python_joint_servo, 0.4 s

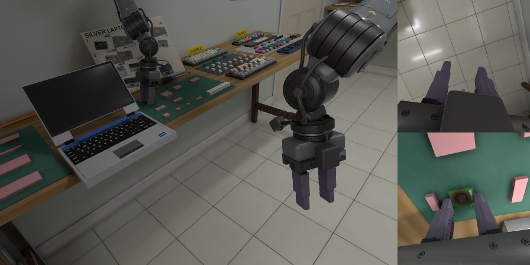R joints 79 68 -120 120 -47 -36 148, 362 -342 19, 25 -7 -97, 26 96 0, 34. L joints 65 30 -66 53 -75 -39 149, 646 334 69, 21 22 -95, 72 -69 0, 41. Torso joints 455. Base. Camera 1020 337 446, -69 -47 -55, -51 86 -8
right.servo_j([1.381, 1.183, -2.095, 2.102, -0.826, -0.624, 2.579])
right.gripper.move(0.034)
left.servo_j([1.133, 0.518, -1.160, 0.928, -1.304, -0.685, 2.600])
left.gripper.move(0.041)
torso.move(0.455)
base.move(0.000, 0.000, 0.000)

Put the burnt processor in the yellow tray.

right.servo_j([1.422, 1.213, -2.065, 2.152, -0.909, -0.608, 2.622])
right.gripper.move(0.031)
